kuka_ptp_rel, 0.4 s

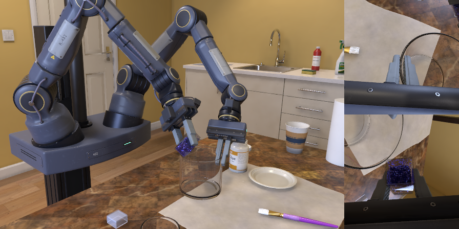R joints -51 48 -14 103 105 -49 12, 515 -12 166, 66 -31 -68, 73 2 69, 36. L joints -7 47 -14 92 55 41 63, 566 75 108, 24 -66 -71, -94 -34 0, 6. Torso joints 482. Camera 978 -616 457, -63 73 -26, 76 66 1

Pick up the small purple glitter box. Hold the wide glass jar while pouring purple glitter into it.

R: PTP_REL {A1 -4.80, A2 6.35, A3 -2.63, A4 -0.21, A5 -7.34, A6 -6.05, A7 -0.53}
R: GRIP(33.0)
L: GRIP(3.6)
